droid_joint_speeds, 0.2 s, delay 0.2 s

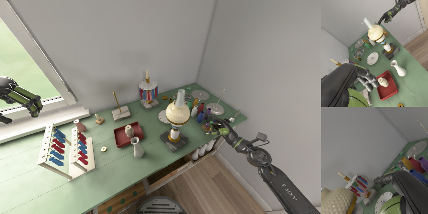R joints -17 44 4 117 -73 20 -156, 442 -226 238, 33 94 -9, 94 -33 0, 96, tips 16 -13 123, 24 106 124, 6 107 125, -10 40 66, -22 39 60. L joints 136 93 -95 105 125 -100 -33, 302 397 446, 0 0 -100, -50 87 0, 44, tips 15 -18 125, 24 -76 126, 6 -77 125, -10 -40 66, -22 -40 60. Torso joints 453. Base. Head 1 43. Camera 103 2 667, 73 1 -68, 1 -100 0

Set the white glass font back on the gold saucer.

[-0.02, -0.01, 0.03, 0.00, 0.01, 0.02, -0.01, 0.00, 0.000, 0.000, 0.000, 0.000, 0.000, 0.000, 0.000, 0.000, 0.000, 0.000, 0.000, 0.000, 0.000, 0.000, 0.000, 0.00, 0.01, 0.00, 0.01, 0.00, 0.00, 0.00, 0.54, 0.000, 0.000, 0.000, 0.000, 0.000, 0.000, 0.000, 0.000, 0.000, 0.000, 0.000, 0.000, 0.000, 0.000, 0.000, 0.003, 0.000, 0.000, 0.00, 0.00, 0.00]
